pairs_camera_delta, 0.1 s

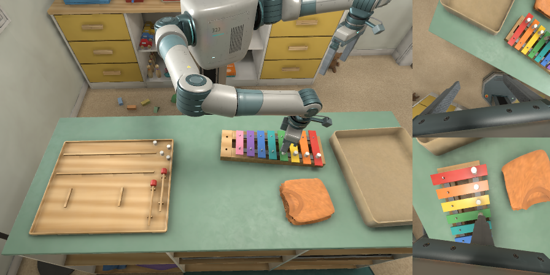R 305 43 930, 1 57 82, -40 76 -52, 0. L 519 -298 971, 1 57 82, -79 50 -34, 128. Base. Camera 1658, -1 -57 -82

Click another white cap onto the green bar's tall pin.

R: position x=-54 y=-12 z=-17 rotation rx=+0.0 ry=+0.1 rz=+0.0 grip=+25 | L: position x=-2 y=-2 z=+0 rotation rx=-0.1 ry=+0.1 rz=+0.0 | base forward=+0 left=+0 turn_left=+0.0
